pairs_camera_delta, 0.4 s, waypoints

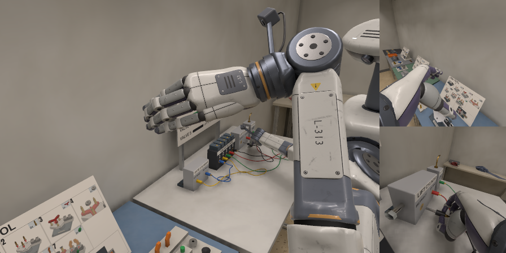R 366 116 1677, -24 65 72, 56 -51 65, 3, tips 18 34 106, 18 58 108, 7 45 63, -10 43 56, -22 41 51. L -16 -25 484, -51 42 75, 84 3 55, 96, tips 15 12 123, 21 -106 124, 4 -106 125, -13 -107 122, -28 -104 102. Base. Camera 773, -1 -93 -37

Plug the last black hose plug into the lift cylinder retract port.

R: position x=-8 y=-3 z=+5 rotation rx=-0.6 ry=+3.4 rz=-0.1 grip=-3 thumb thumb_x=+0 thumb_y=+4 thumb_z=-2 index index_x=+1 index_y=-4 index_z=-2 middle middle_x=+0 middle_y=-1 middle_z=+1 ring ring_x=+0 ring_y=+0 ring_z=+0 little little_x=+1 little_y=+0 little_z=+1 | L: position x=+0 y=+0 z=+0
